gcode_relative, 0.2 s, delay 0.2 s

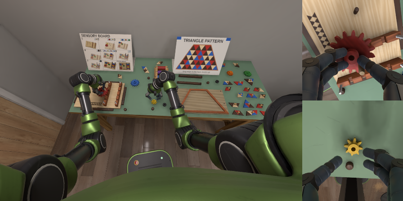R 534 -105 77, 0 1 -100, -6 -100 -1, 36, tips 0 -27 146, 12 26 146, -12 26 146. L 636 265 117, 9 3 -100, 79 -60 5, 15, tips 0 16 144, 12 -18 147, -12 -14 145. Base. Camera 99 -11 838, 48 -8 -88, -16 -99 0

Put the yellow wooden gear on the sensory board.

T1 G91 G1 X0.0 Y0.0 Z0.0 A0.0 B0.0 C0.0 S35.5
T2 G91 G1 X2.5 Y51.0 Z-4.7 A-0.7 B1.2 C0.7 S0.0
T2 M100 (middle) 0.0 -0.8 0.9
